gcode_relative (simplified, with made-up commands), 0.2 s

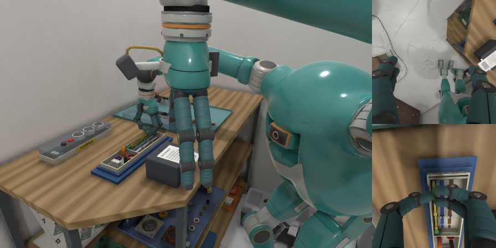R 535 -277 41, 1 -5 -100, -75 66 -4, 0, tips 0 -9 130, 12 7 131, -12 7 131. L 522 263 288, 0 0 -100, 0 -100 0, 126, tips 0 75 145, 12 -74 147, -12 -74 147. Base. Camera 593 555 462, -22 -88 -42, -97 23 3

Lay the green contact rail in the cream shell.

T1 G91 G1 X0.8 Y1.1 Z-0.6 A-0.4 B-0.6 C0.0 S0.0
